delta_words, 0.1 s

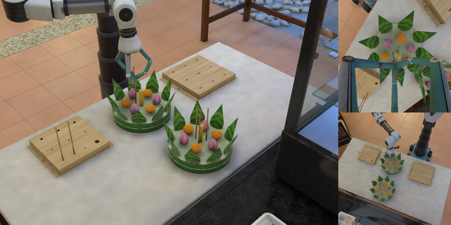R -138 906 1323, 6 100 -5, 79 -8 -61, 0, tips 0 -5 167, 6 4 167, -5 3 167. Base. Camera 1056, -1 62 78, 100 1 0

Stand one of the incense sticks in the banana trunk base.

R left 2 down 3 near 2t500505497i493496496m507496496 B500500500
